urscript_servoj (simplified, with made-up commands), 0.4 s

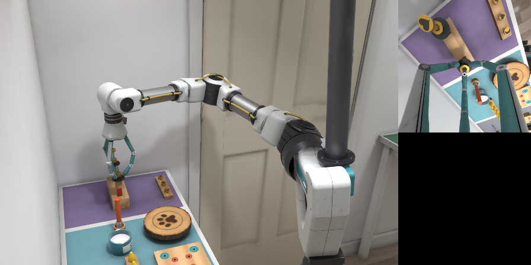R joints 112 52 -98 93 99 -93 -99, 648 -339 939, 0 0 -100, -75 66 0, 32, tips 0 -22 199, 19 12 199, -20 11 199. Torso joints 261. Base. Camera 348 857 1664, 1 -91 -42, -100 -2 2
servoj([1.9486, 0.9137, -1.7191, 1.6207, 1.7230, -1.6191, -1.7221])
rq_move(209)
set_thumb([0.000, -0.022, 0.199])
set_index([0.019, 0.012, 0.199])
set_middle([-0.020, 0.011, 0.199])
set_torso([0.261])
set_base([0.000, 0.000, 0.0000])

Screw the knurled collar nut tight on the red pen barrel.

servoj([1.9176, 0.9218, -1.6693, 1.6250, 1.7050, -1.6386, -2.6815])
rq_move(221)
set_thumb([0.000, -0.018, 0.199])
set_index([0.015, 0.009, 0.199])
set_middle([-0.016, 0.009, 0.199])
set_torso([0.259])
